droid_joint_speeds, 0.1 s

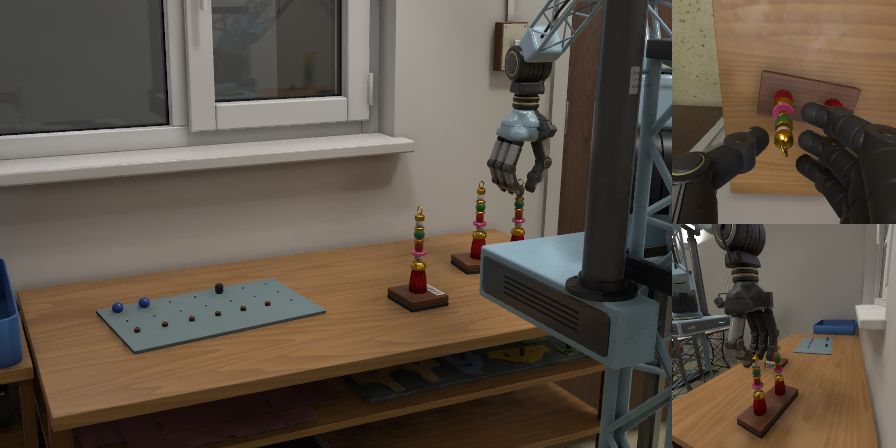R joints 36 40 22 91 -18 52 -98, 743 -255 196, 0 0 -100, 0 100 0, 28, tips 0 -27 176, 30 25 178, 0 25 178, -30 25 178. Torso joints 485. Base. Camera -875 940 629, 88 -39 -26, -41 -91 0

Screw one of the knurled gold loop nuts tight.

[0.31, 0.09, 0.44, 0.00, -0.32, 0.07, -1.59, 0.81, 0.000, 0.000, 0.000, 0.000, 0.000, 0.000, 0.000, 0.000, 0.000, 0.000, 0.000, 0.000, 0.000, 0.000, 0.000, 0.00]
